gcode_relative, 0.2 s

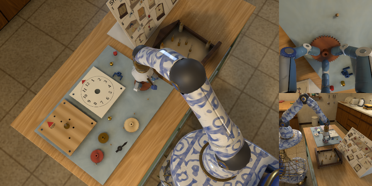R 509 -128 34, 0 1 -100, 80 60 1, 29, tips 0 -22 133, 20 11 133, -20 11 133. Base. Camera 210 279 1213, 22 -28 -93, -82 -57 -3

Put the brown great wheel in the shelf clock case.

G91 G1 X0.0 Y-0.3 Z-3.9 A0.0 B0.0 C0.0 S28.9
